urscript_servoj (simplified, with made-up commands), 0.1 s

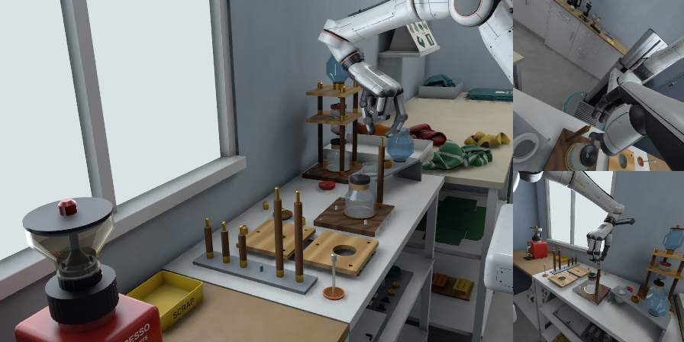R joints 21 33 73 -64 141 111, 518 -229 261, 1 0 -100, -99 11 -1, 31, tips 18 41 176, 34 93 178, 9 94 178, -14 58 84, -31 57 76. Torso joints 531. Base. Camera 121 1099 593, 50 -81 -31, -86 -51 -5
servoj([0.3594, 0.5713, 1.2750, -1.1161, 2.4681, 1.9298])
rq_move(197)
set_thumb([0.018, 0.041, 0.176])
set_index([0.034, 0.093, 0.178])
set_middle([0.009, 0.094, 0.178])
set_ring([-0.014, 0.058, 0.084])
set_little([-0.031, 0.057, 0.076])
set_torso([0.531])
set_base([0.000, 0.000, 0.0000])

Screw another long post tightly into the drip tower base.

servoj([0.2630, 0.5101, 1.3096, -1.2018, 2.4946, 1.8046])
rq_move(178)
set_thumb([0.020, 0.036, 0.177])
set_index([0.034, 0.097, 0.178])
set_middle([0.009, 0.098, 0.178])
set_ring([-0.014, 0.058, 0.089])
set_little([-0.030, 0.056, 0.080])
